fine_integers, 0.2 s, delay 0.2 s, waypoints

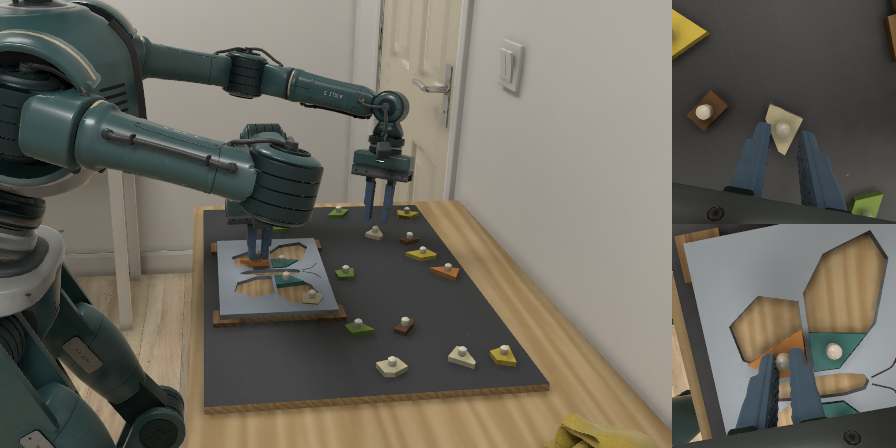R 335 45 54, -3 22 -97, 100 8 -1, 11. L 572 203 56, -11 -18 -98, -88 48 1, 23. Base. Camera 281 -1110 571, 15 92 -37, 99 -14 4
33454,4534,5405,-20053,-21799,-2175,1064,57190,20287,5566,15063,-25403,1456,2349,0,0,0

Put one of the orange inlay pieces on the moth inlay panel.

33456,4434,4706,-20057,-21793,-2178,0,57190,20288,4166,14982,-25510,1404,2349,21,-7,2
